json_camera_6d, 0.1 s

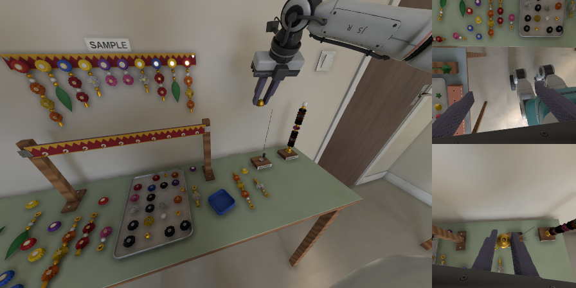R 163 -160 529, -5 45 89, 100 -5 8, 28. L -323 130 47, 0 83 55, 90 -24 36, 128. Head -26 33. Camera 512, 0 -83 -55
{"right": {"position": [0.163, -0.160, 0.529], "rotation": [-0.084, -0.893, 0.442, 0.995, -0.054, 0.080], "gripper": 0.028}, "left": {"position": [-0.323, 0.130, 0.047], "rotation": [-0.431, -0.496, 0.753, 0.902, -0.237, 0.360], "gripper": 0.128}, "head": [-0.446, 0.583]}

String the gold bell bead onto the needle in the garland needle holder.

{"right": {"position": [0.171, -0.162, 0.534], "rotation": [-0.084, -0.893, 0.442, 0.995, -0.054, 0.081], "gripper": 0.023}, "left": {"position": [-0.323, 0.130, 0.047], "rotation": [-0.433, -0.496, 0.753, 0.901, -0.238, 0.362], "gripper": 0.128}, "head": [-0.443, 0.583]}
